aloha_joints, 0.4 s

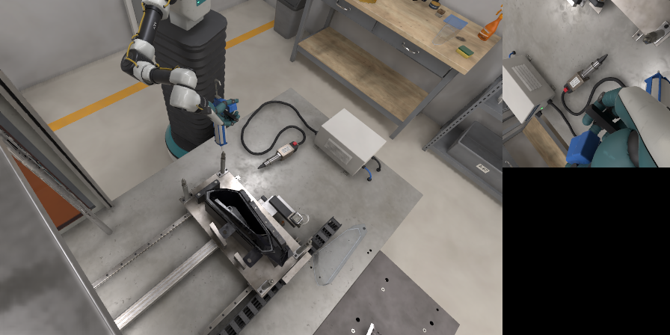R joints 27 61 87 100 -81 102, 521 -409 397, 36 93 -8, 34 -21 -92, 43, tips 16 18 126, 20 79 122, 3 72 128, -17 72 121, -31 85 110. Torso joints 465. Base. Camera 865 -1038 1182, -18 48 -86, 85 51 11
[0.463, 1.067, 1.525, 1.746, -1.419, 1.785, 0.44, 0.016, 0.018, 0.126, 0.020, 0.079, 0.122, 0.003, 0.072, 0.128, -0.017, 0.072, 0.121, -0.031, 0.085, 0.110, 0.465, 0.000, 0.000, 0.000]

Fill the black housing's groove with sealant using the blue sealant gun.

[0.821, 0.836, 1.421, 1.287, -1.618, 2.139, 0.29, 0.018, 0.036, 0.123, 0.020, 0.076, 0.122, 0.003, 0.066, 0.127, -0.016, 0.062, 0.118, -0.030, 0.085, 0.110, 0.465, 0.000, 0.000, 0.000]
